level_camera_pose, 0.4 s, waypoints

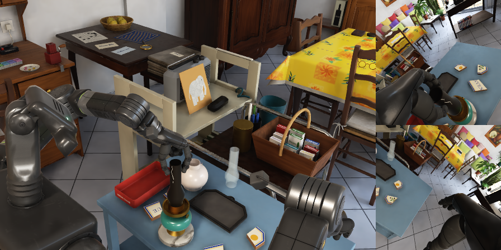R 244 558 484, 0 100 0, 65 0 76, 96, tips 15 -12 123, 21 106 124, 4 106 125, -13 107 122, -28 104 102. L -24 656 845, 6 99 -13, -92 0 -39, 31, tips 15 -21 124, 24 -67 126, 6 -66 125, -10 -40 66, -21 -39 60. Base. Camera 919, 1 51 86, 100 -2 0
R561640371500600500565500576096t500500500i500500500m500500500r500500500l500500500 L494664461506599487408500461031t500500500i500500500m500500500r500500500l500500500 B500500500

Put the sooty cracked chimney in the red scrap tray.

L494659462506599487408500461014t501491499i499505499m500502499r500500497l501500497
